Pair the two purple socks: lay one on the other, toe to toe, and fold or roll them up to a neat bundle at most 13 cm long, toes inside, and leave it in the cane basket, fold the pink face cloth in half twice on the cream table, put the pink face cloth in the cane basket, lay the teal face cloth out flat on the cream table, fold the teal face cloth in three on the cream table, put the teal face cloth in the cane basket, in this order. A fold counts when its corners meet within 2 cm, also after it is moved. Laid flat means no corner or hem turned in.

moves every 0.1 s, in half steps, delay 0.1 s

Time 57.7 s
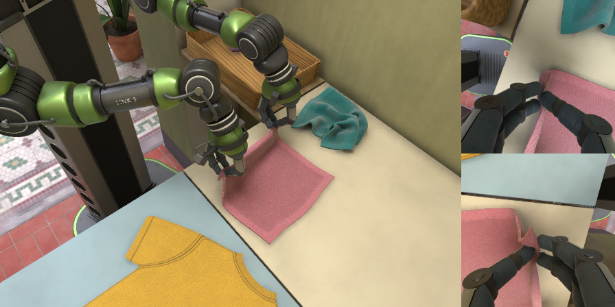C552 R497670374491599508423488563000t500488646i512507647m488504647e400620375 L527670410493599509586511450000t500510645i512496647m488496647e451620475

R564506433514500516500 L570506429517498515500
R564522433514500516500 L569520431515500514500
R559538438515500514500 L565538436514500516500
R557550443514500513500 L560550440513500515500
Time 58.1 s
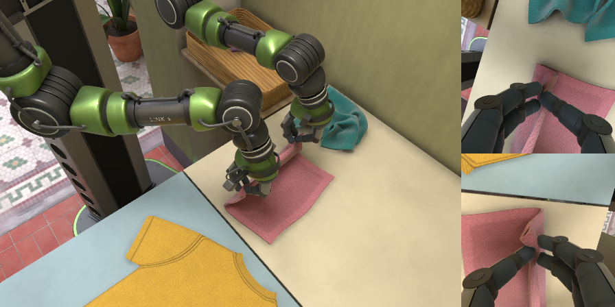C552 R508671362481597518425474561000t500488646i512507647m488504647e418618373 L539672398483597519585524452000t500510645i512496647m488496647e469619457

R549560450512500512500 L552560448512500512500
R541564458509500509500 L543562457508502511500
R528554469506500505500 L531554468505502507500
R516540481503500504500 L520540481502502505500
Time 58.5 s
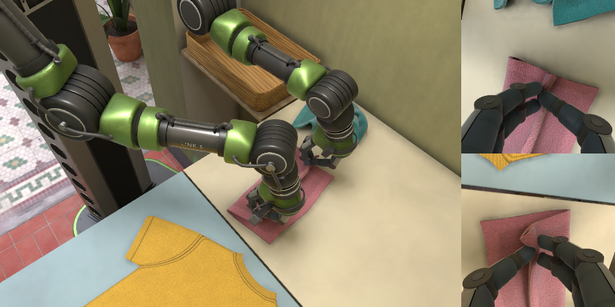C552 R517681354474593525427464558000t500488646i512507647m488504647e433613368 L548682388475593526582535454000t500510645i512496647m488496647e485613443

R506524492502500501500 L509522491
R501512498
hold
hold
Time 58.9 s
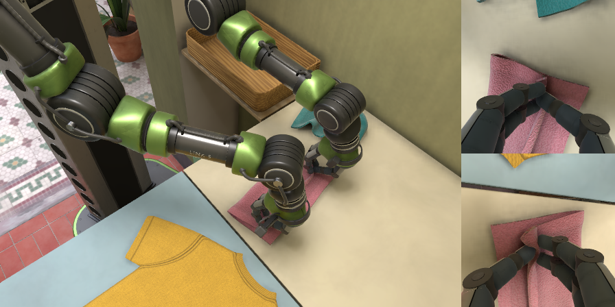C552 R519685352473592527428462558000t500488646i512507647m488504647e438611366 L550685387474593527581536453000t500506644i512499645m488499646e490609438

L499502502
hold
hold
R497500501 L496502503
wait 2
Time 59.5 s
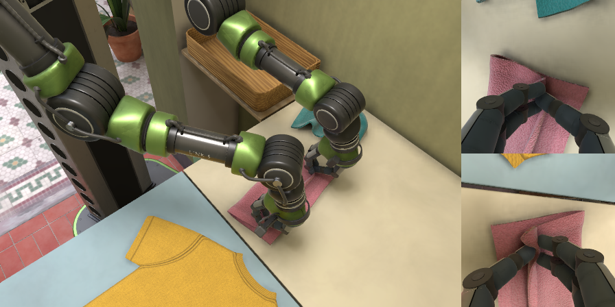C552 R519685352473593527428462558000t500488646i512507647m488504647e438611366 L550685387474593526581536453000t500505644i512499645m488499646e489610438

hold
Rt500514494m500490495
Rt500509495i500494496m500496496 L500500500t500497498i500500499m500502498
R500500500t500498499i500505499m500508499 Lt500508501i500489501m500490500
Rt500491500i500512499m500515500 Lt500515502i500482501m500483500
Rt500489500i500513499m500516500 L500502500t500515502i500482501m500482500
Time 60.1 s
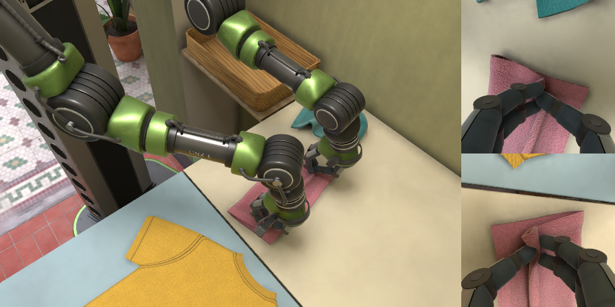C552 R519685352473593526428462558003t500488645i512510647m488507646e438611366 L550685387474593526581536453000t500508644i512495645m488496646e489610438

Rt500491501i500511500 Li500488501
Rt500496500i500505500m500506500 Lm500493501
Rm500502500
hold
R500502500
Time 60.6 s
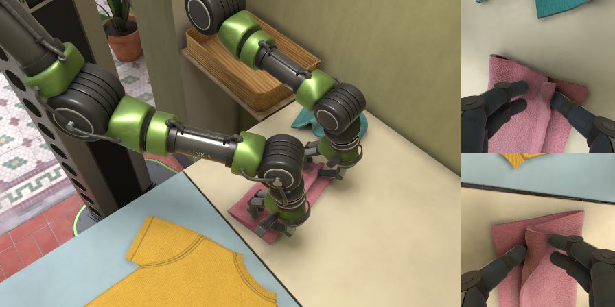C552 R519685352473593527428462558025t500478645i512521646m488521646e438611366 L551685387474593526581536453024t500521645i512480646m488479647e490609438

R501502498 L501500498
R504502495 L504500495
R505500494 L505500494
R510500489496500498500 L509500491499500497500
R514496485494500495500 L513498486495500496500
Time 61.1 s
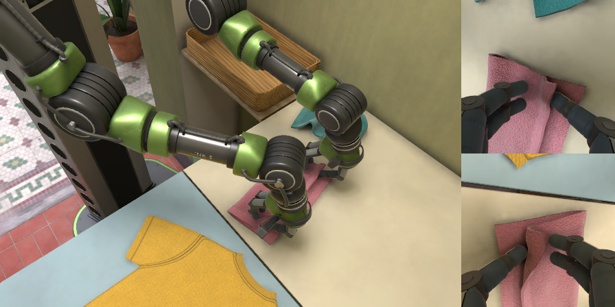C552 R520685351473592527428462558025t500478645i512521646m488521646e439611366 L551685386474593527581536453024t500521645i512480646m488479647e491609437

R521494479491500491500 L519496478491500491500
R526486475486500487500 L526490475488500488500
R519466474482500482500 L525472476484500483500
R503446479479502479500 L520454481480496481500t500501500i500499500
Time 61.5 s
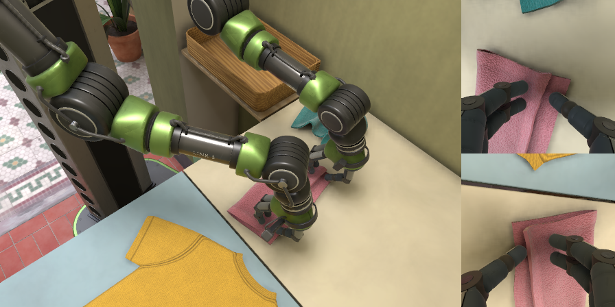C552 R523684347477595522426468559025t500478645i512521646m488521646e440610365 L555685382478595523582531452024t500521645i512480646m488479647e491608437

R460438487480506481500 L507450495483482481500
R412442493485510486500t500499500i500501500m500501500 L497456505486466484500i500498500m500499499
R374452494486514491500 L490472515490448488500t500501500
R351462494490518493500t500498500i500502500m500502500 L488486521495438493500t500501500i500498500m500498500
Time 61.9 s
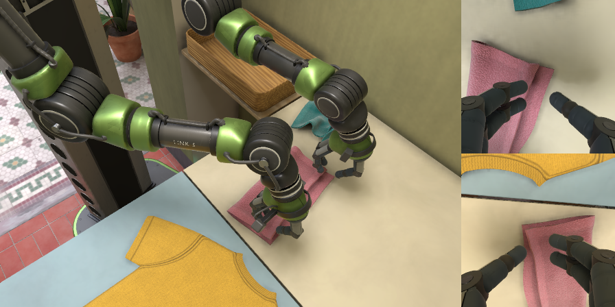C552 R519674344489599511425484564026t500478645i512521646m488521646e428616369 L558677380487599511589516458026t500522645i512479646m488479647e487611441

R341470494491520496500 L487498523495432496500
R339476493493520496500i500502500m500502500 L487502523497430496500t500502500m500498500
R336480494493520496500t500499500 L487504523496430498500i500499500
R336484494493520496500t500499500m500502500 L484506523497430501500t500502500i500498500m500498500
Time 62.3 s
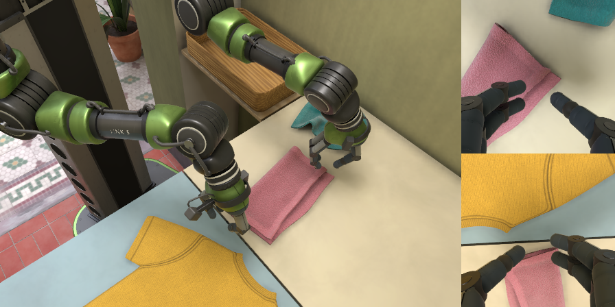C552 R493668342494600506432492573029t500476645i512523646m488523646e401620374 L556675384488599503599512495028t500523645i512478646m488478647e483613444

R335490496492520494500t500499500i500501500m500501500 L486508524497428501500
R343494495492518494500t500499500i500501500m500501500 L487510523496428503500t500501500
R367498495493516496500t500499500 L487512523496430503500t500501500m500499500
R401498498496512498500 L487514523497432505500t500501500i500499500m500499500
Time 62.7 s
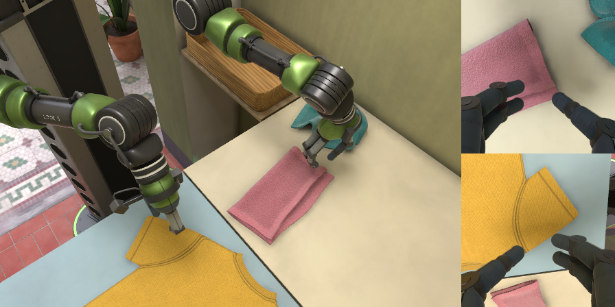C552 R464665341499600502442498581032t500475645i512524647m488524646e374616384 L553676388488599495592513538032t500525645i512476646m488476647e482614444

R443500499 L490514520497444505500
R473502500 L493510514498458504500
L496506509499476502500
hold
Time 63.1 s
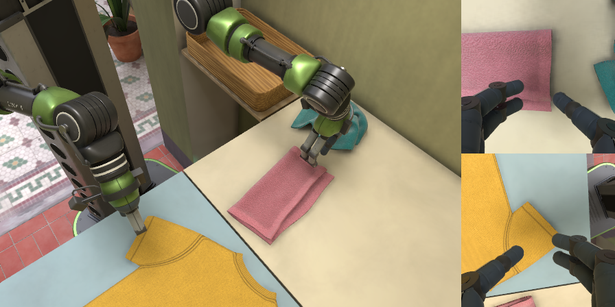C552 R451665340500600501446500584033t500474645i512524647m488524646e364612392 L551678391488599489572516567034t500526646i512475647m488475647e483614445

hold
hold
hold
hold
L498512499504500497500t500499500i500501500m500501500
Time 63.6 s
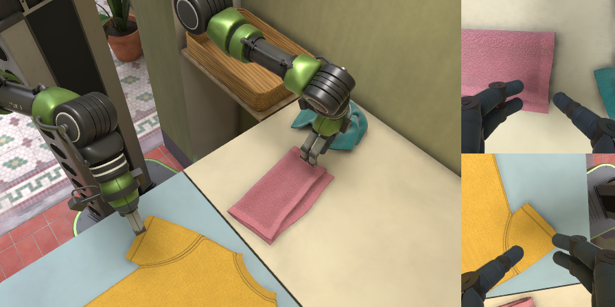C552 R451665340500600501446499584033t500474645i512524647m488524646e364612392 L551678391489599488569516571034t500526646i512475647m488475647e483614445

L497524496507500495500i500501500m500501500
L497538496509500491500t500496499i500503499m500503499
L497544496509498491500t500499500i500501500m500501500
L496540498506498492500t500495498i500504499m500504499
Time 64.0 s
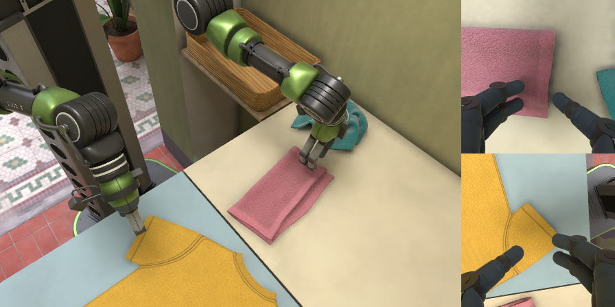C552 R451665340499600501446499584033t500474645i512524647m488524646e364612392 L551683391492599492569511571030t500524645i512477646m488477646e483613443

L498528499t500501500i500500501m500500501
R499500502498500499500 L499514502501500498500
L499506502t500502501
hold
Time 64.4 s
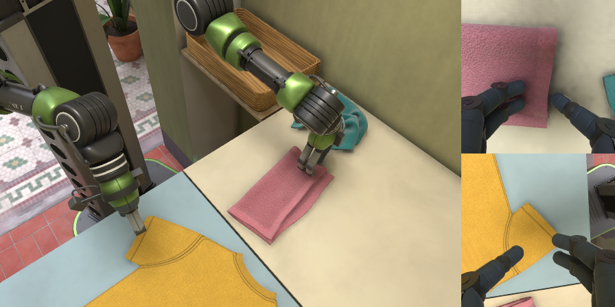C552 R451665340500600500446500584033t500474645i512524647m488524646e364612392 L551687391494600495569508572029t500524645i512477647m488477647e483613442

hold
L496502498t500497501i500505500m500505500
L495502496t500495500i500506499m500506499
L494502495i500506500m500506500
L494500495t500494500i500506500m500506500
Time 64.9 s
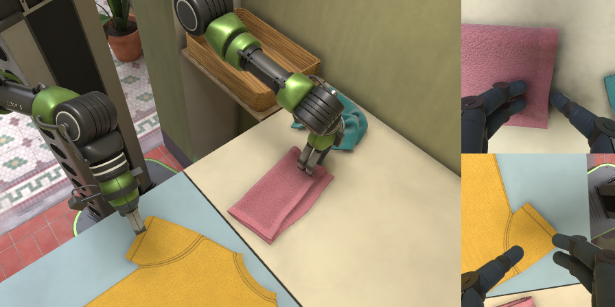C552 R451665340500600500446500584033t500474645i512524647m488524646e363612392 L551687390494600494569508572025t500522646i512480647m488480647e483613442

L493500496t500495500i500505500m500505500
L493500496t500495500i500505500m500506500
L493502496t500495500i500506500m500506500
L494502495t500495500i500505500m500505500
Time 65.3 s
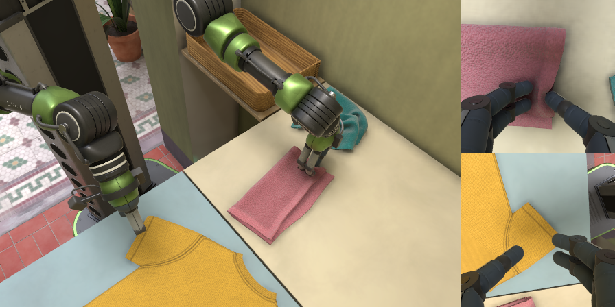C552 R451665340500600500446500584033t500474645i512524647m488524646e363612392 L550687389494600494569508572013t500516646i512486647m488486647e483613441

Lt500495500i500506500m500506500
Lt500495500i500506500m500506500
Lt500494500i500506500m500506500
Lt500494499i500507499m500507499
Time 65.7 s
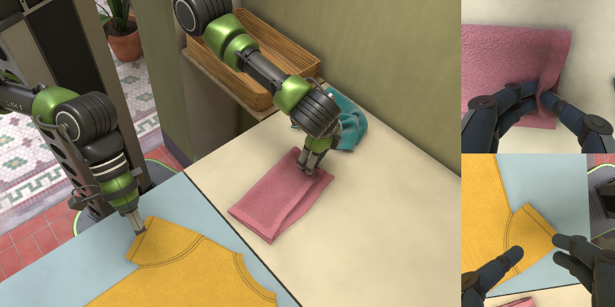C552 R451665340500600500446500584033t500474645i512524647m488524646e363612392 L549687389494600495569508572003t500511646i512491647m488492647e483613441

Lt500493499i500508499m500508499
Lt500495498i500505498m500505498
Lt500489495i500509496m500509496
Lt500483492i500513494m500513494
Lt500482491i500514493m500514493
Lt500482492i500514494
hold
L501498498500502500500
L503494495
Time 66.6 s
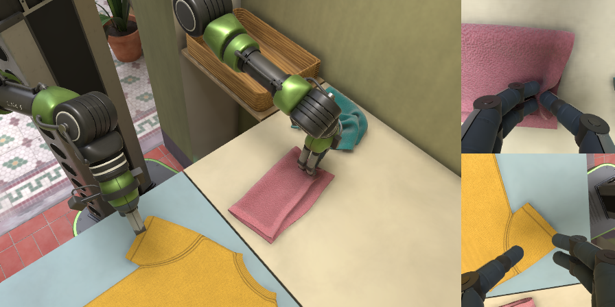C552 R451665340500600500446500584033t500474645i512524647m488524646e363612392 L549687389494600494569508572000t500510647i512493648m488494648e483613441

L507490490500504500500
L511490487500504500500
L514496485500506500500
L515504483498506499500
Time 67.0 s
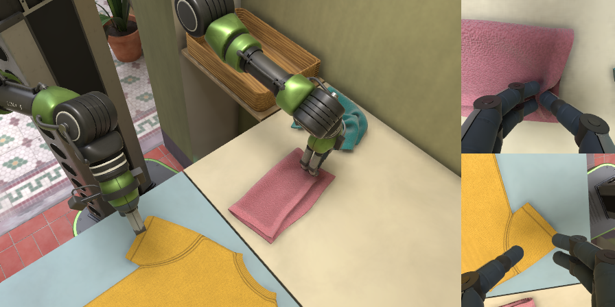C552 R451665340500600500446500584033t500474645i512524647m488524646e363612392 L550685387494600495571508570000t500510647i512493648m488494648e484612440

L514510485
L510510489499504497500
hold
L501504498
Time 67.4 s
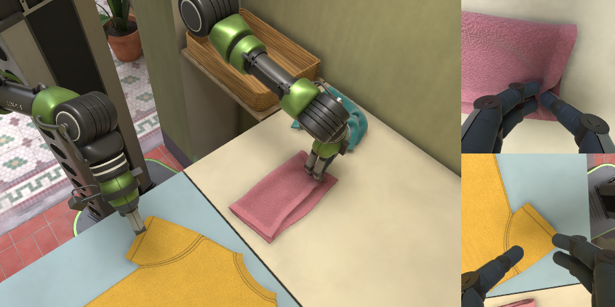C552 R451665340500600500446500584033t500474645i512524647m488524646e363612392 L553686384494600494573508568000t500510647i512494648m488494648e486610437

L501502498500500500500
hold
hold
hold
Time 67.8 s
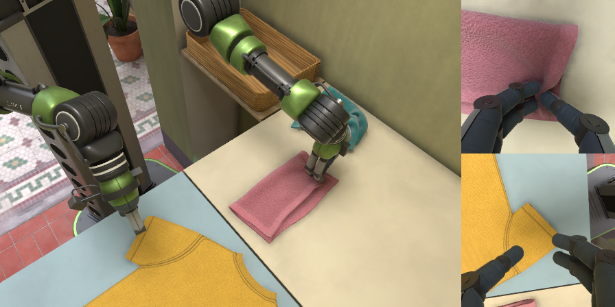C552 R451665340500600500446500584033t500474645i512524647m488524646e363612392 L553687384495600495573508568000t500510647i512494648m488494648e487610437

L496492500
L493480501
L491462500
L490452497
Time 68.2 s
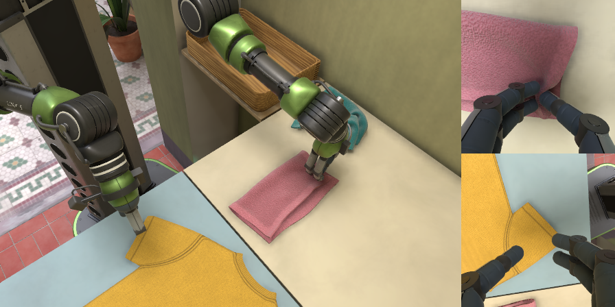C552 R451665340500600500446500584033t500474645i512524647m488524646e363612392 L553684384495600495573508568000t500510647i512494648m488494648e486610437

L493450492
L497458488
L505480485
L511502486
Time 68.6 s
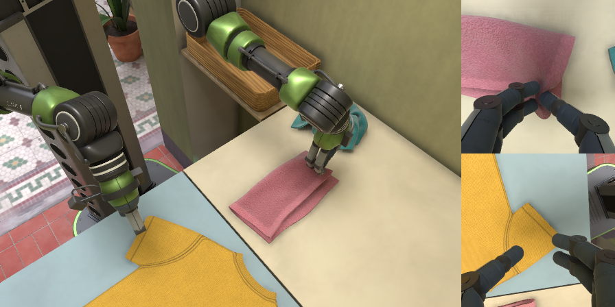C552 R451665340500600500446500584033t500474645i512524647m488524646e363612392 L552676382495600494573508568000t500510647i512494648m488494648e485611438

L516524490
L517536493
L512544497500502500500
L509542500
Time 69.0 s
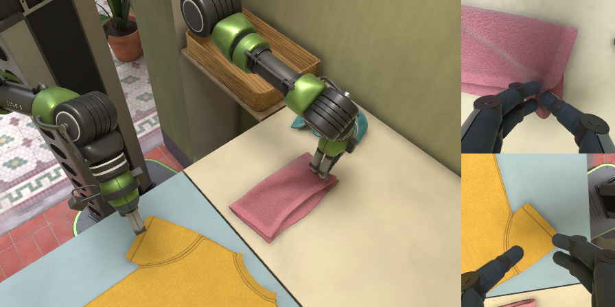C552 R451665340500600500446500584033t500474645i512524647m488524646e363612392 L554680380494600495573508568000t500510647i512494648m488494648e488609435

L505536503
L504528502498502499500
hold
hold
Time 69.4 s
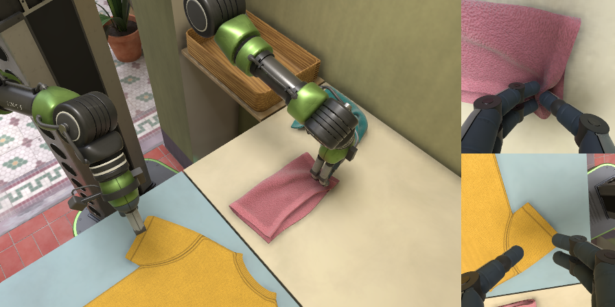C552 R451665340500600500446500584033t500474645i512524647m488524646e363612392 L556686380494600495574508567000t500510647i512494648m488494648e490607433

hold
L499502502
hold
Lt500483492i500513494
Lt500490495i500507496m500507496
L501502503t500502498i500495498m500495498
Lt500511499i500487499m500487499
Lt500512499i500486499m500486499
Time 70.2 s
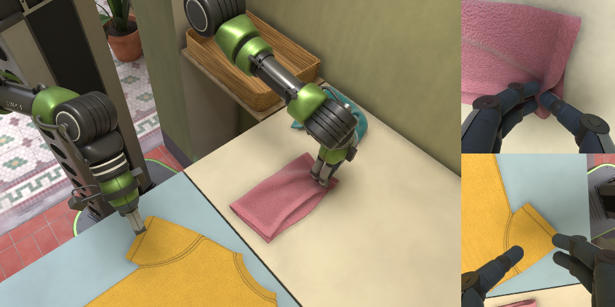C552 R451665340500600500446500584033t500474645i512524647m488524646e363612392 L556686380494600494574508567000t500510646i512493647m488493647e490607433

Lt500511500m500488500
Lt500505500i500495500m500495500
Lt500501500
hold
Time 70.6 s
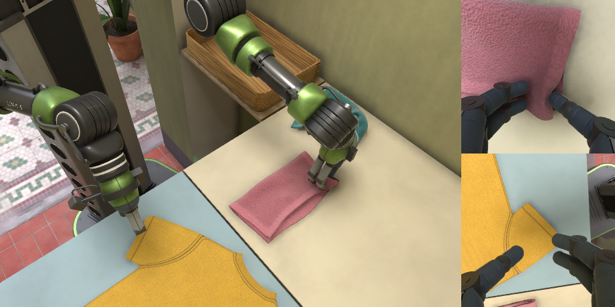C552 R451665340500600500446500584033t500474645i512524647m488524646e363612392 L556686380494600494574508567025t500521645i512480646m488480646e490607433

hold
L503500504
L504500506
L507500508
L509500509
L510498512503500499500
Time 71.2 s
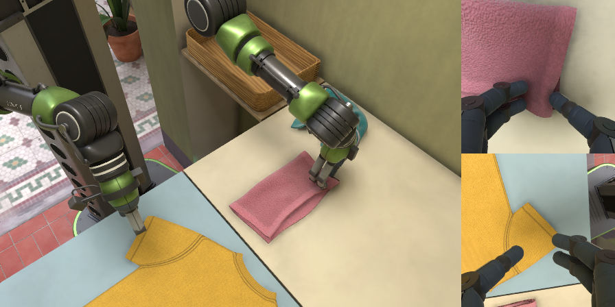C552 R451665340500600500446500584033t500474645i512524647m488524646e363612392 L557686381494600494574508567024t500521645i512480646m488480646e490607433

L514490516504500497500
L516482521504500497500t500503500i500498500m500497500
L505470527499502502500
L488462530495502506500t500505500i500495500m500495500
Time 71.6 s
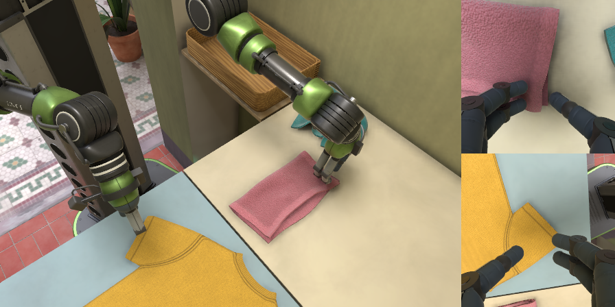C552 R451665340500600500446500584033t500474645i512524647m488524646e363612392 L560684384495600496574506567026t500522645i512479646m488479646e491607434

L474468530490502511500
L469480527489502513500i500497500
L476492517493502510500
hold
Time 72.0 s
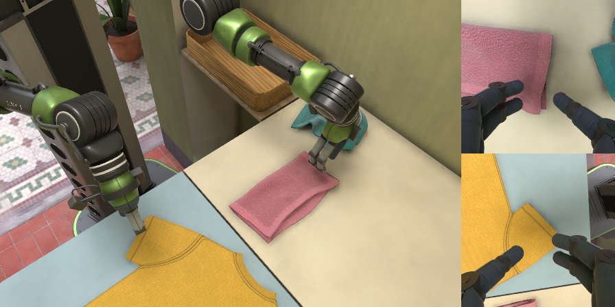C552 R451665340500600500446500584033t500474645i512524647m488524646e363612392 L556679389489599491574514565034t500526645i512475646m488475646e487611441

hold
L499502502499500502500
hold
hold
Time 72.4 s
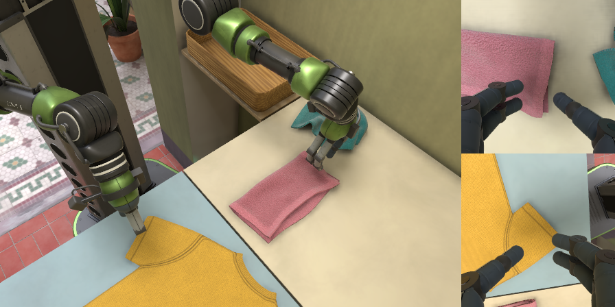C552 R451665340500600500446500584033t500474645i512524647m488524646e363612392 L555679389488599490574516565035t500526645i512475646m488475646e486612442

L498514499
L496528498498498499500
L497544496498496499500
L497550496
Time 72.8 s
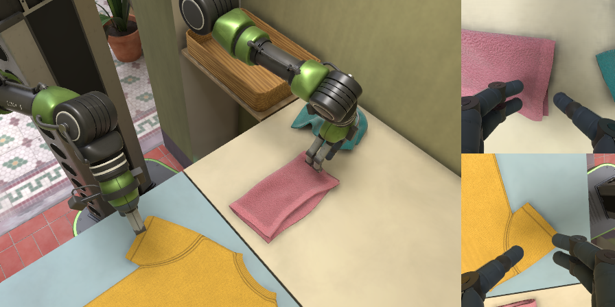C552 R451665340500600500446500584033t500474645i512524647m488524646e363612392 L555681389488599489574517565035t500526645i512475646m488475646e486612442

L498542499
L498530499
L500516500
hold
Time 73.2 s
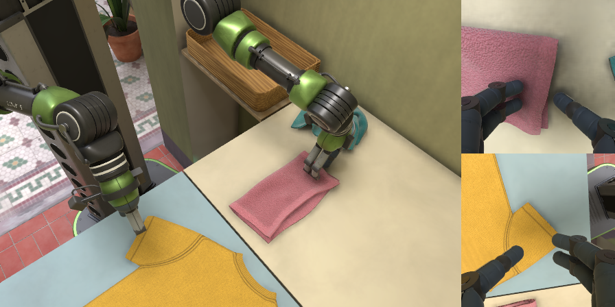C552 R451665340500600500446500584033t500474645i512524647m488524646e363612392 L555688388488599489573517566034t500526645i512475646m488475646e487611441

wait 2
L497506501t500497501i500504500m500504500
R500502500 L496506500
L493506496i500504500m500504500
L491506496t500496500i500505500m500504500
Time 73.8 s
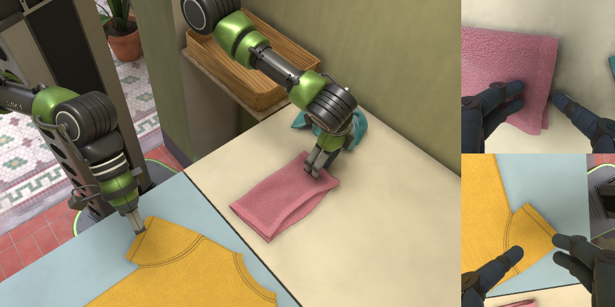C552 R451665340500600500446500584033t500474645i512524647m488524646e363612392 L555688388488599489573516566031t500524645i512477646m488477646e487611440

L491506496t500495500m500504500
L491506496t500495500i500504500m500504500
L491506496t500495500i500504500m500504500
L491506496t500496500i500504500m500504500
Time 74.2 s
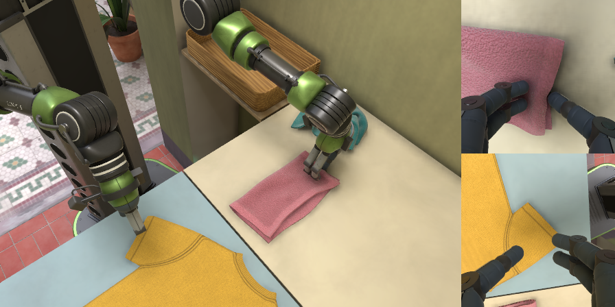C552 R451665340500600500446500584033t500474645i512524647m488524646e363612392 L554688387488599489573516566021t500520645i512481646m488481646e487611440

L491508496t500496500i500504500m500504500
L491506496t500496500i500504500m500504500
L490506497t500496500i500504500m500504500
L492508498t500496501i500504501m500503501
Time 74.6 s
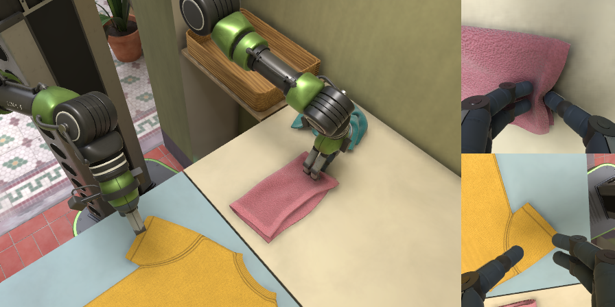C552 R451665340500600500446500584033t500474645i512524647m488524646e363612392 L553688386488599489573516566012t500515645i512486646m488486646e487611440

Lt500495500i500503501m500503501
Lt500495500i500504501m500503501
Lt500494499i500505500m500504500
Lt500494499i500505500m500505500
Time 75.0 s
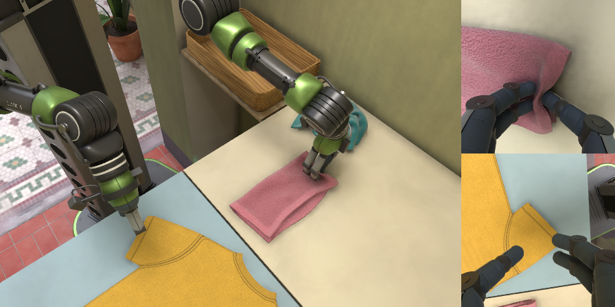C552 R451665340500600500446500584033t500474645i512524647m488524646e363612392 L552688386488599488573517566006t500512646i512490647m488489647e487611440

Lt500498499i500501500m500506500
hold
Lt500493497i500505498m500504498
Lt500488495i500509497m500508496
L496508503t500484493i500512495m500511495
L492496498503498499500m500511495
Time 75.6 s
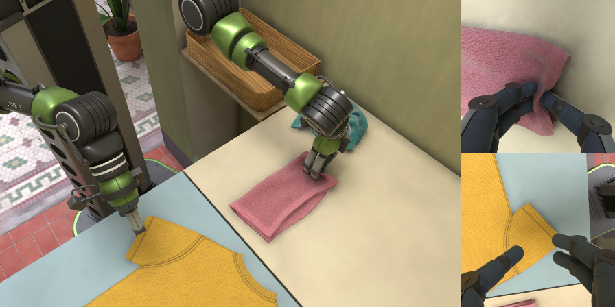C552 R451665340500600500446500584033t500474645i512524647m488524646e363612392 L552688386488599488573517566002t500510646i512491647m488491647e487611440

L486480491506498496500
L476456481508496493500
L465436472512494488500
L454428462513492486500
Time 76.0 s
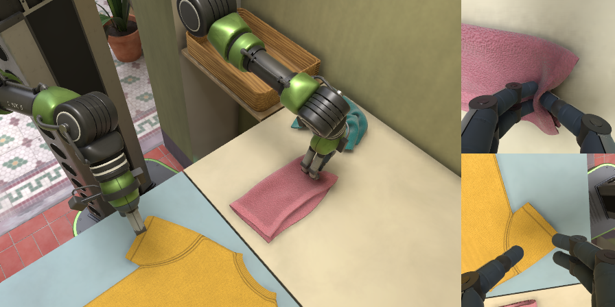C552 R451665340500600500446500584033t500474645i512524647m488524646e363612392 L550683384491599491573513568001t500510646i512492647m488492646e485611439

L447432454517490484500
L440442449518490482500
L439454446519490480500
L447468454517490484500
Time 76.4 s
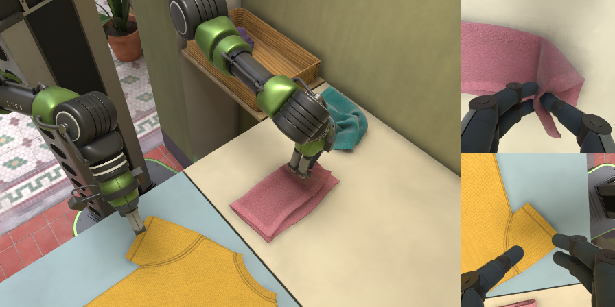C552 R451665340500600500446500584033t500474645i512524647m488524646e363612392 L540671376502600501569498572001t500510646i512492647m488492646e481611435

L458480464513492486500
L474490481
hold
hold
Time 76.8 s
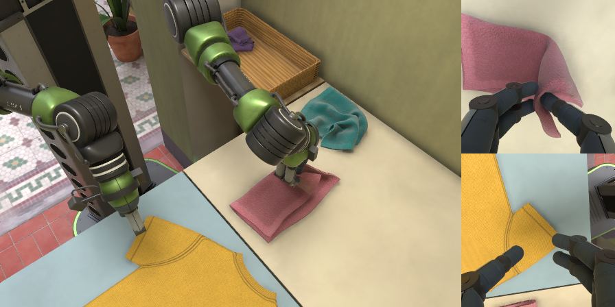C552 R451665340500600500446500584033t500474645i512524647m488524646e363612392 L534668370509599509565487575001t500510646i512492646m488492646e478609428

hold
hold
L509506509498502504500
L520514519495504506500
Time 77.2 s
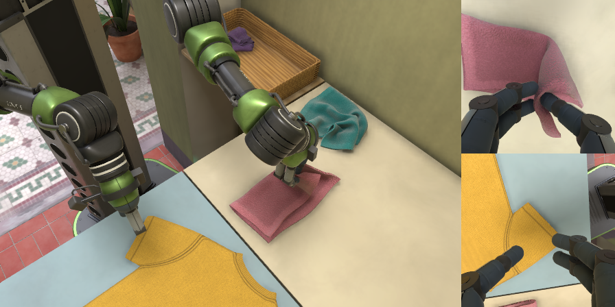C552 R451665340500600500446500584033t500474645i512524647m488524646e363612392 L534668370509599509565488575001t500510646i512492646m488492646e478609428

L539526534488506512500
L551536545483510516500
L557544552482510518500
L555548551483510516500
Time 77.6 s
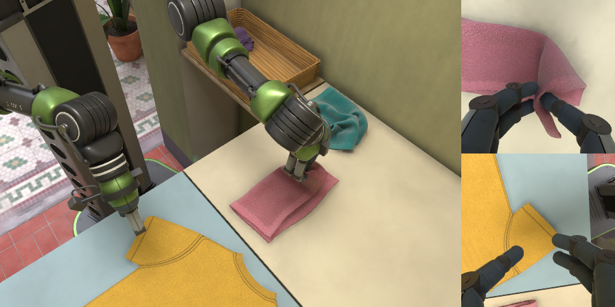C552 R451665340500600500446500584033t500474645i512524647m488524646e363612392 L541672375501600501569498572001t500510646i512492646m488492646e480610433

L547552545484508514500
L539552539488508512500
L532548531492506507500
L524542527494506504500
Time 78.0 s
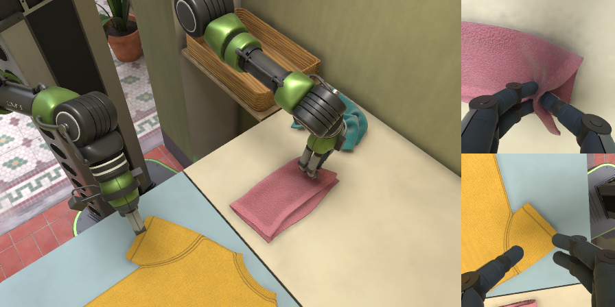C552 R451665340500600500446500584033t500474645i512524647m488524646e363612392 L549681383492599493572511568001t500510645i512492647m488492646e484611438

L517532519496504503500
L511524514497502501500
L505514507
hold
